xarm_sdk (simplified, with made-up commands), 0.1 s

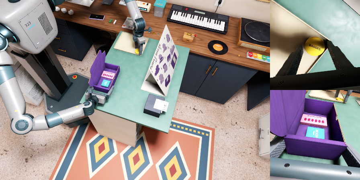R 509 -13 23, -15 90 -41, 99 16 0, 120. L 592 403 24, 0 -1 -100, 75 -66 1, 68. Base. Camera 982 -524 1101, -21 46 -86, 91 42 1
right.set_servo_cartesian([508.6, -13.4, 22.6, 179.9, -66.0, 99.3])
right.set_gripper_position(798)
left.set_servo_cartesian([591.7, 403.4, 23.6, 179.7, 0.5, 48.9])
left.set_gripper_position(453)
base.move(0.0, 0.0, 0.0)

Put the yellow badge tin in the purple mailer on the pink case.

right.set_servo_cartesian([508.8, -13.2, 22.6, 180.0, -66.2, 99.2])
right.set_gripper_position(748)
left.set_servo_cartesian([590.6, 404.2, 18.9, 179.9, 0.1, 48.9])
left.set_gripper_position(400)
base.move(0.1, 0.0, 0.0)
